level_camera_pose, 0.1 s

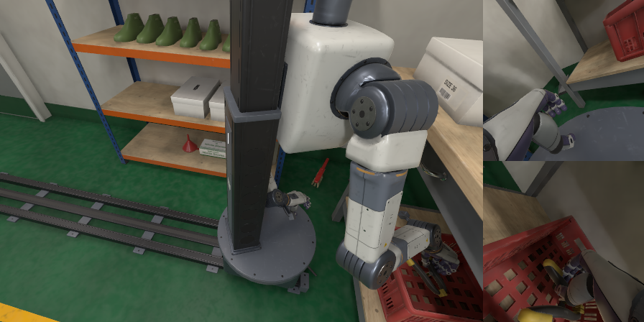R 700 784 330, 11 97 -21, 99 -9 7, 9, tips 15 34 124, 19 59 125, 4 58 125, -13 57 121, -27 55 110. L 307 864 611, 34 94 8, -83 34 -44, 48, tips 15 -16 124, 21 -78 126, 4 -79 126, -12 -79 121, -28 -81 109. Base. Camera 1174, 2 67 74, 100 -3 0
R675696333511597479599491507009t500500500i500500500m500500500r500500500l500500500 L577716403534594508417534456048t500500500i500500500m500500500r500500500l500500500 B500500500

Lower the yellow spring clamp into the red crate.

R677708328506597475599496510000t501535483i500475489m501489495r500499500 Ll500499500
